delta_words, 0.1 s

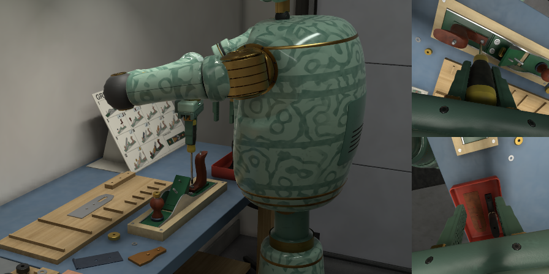R 59 523 1879, 0 100 0, -89 0 45, 44. L -44 536 1707, -1 100 2, -26 1 -97, 29. Base. Camera 1616, 0 30 95, 100 0 0

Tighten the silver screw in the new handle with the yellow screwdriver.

R away 1 L left 1 ccw 30 close 10 B500500500
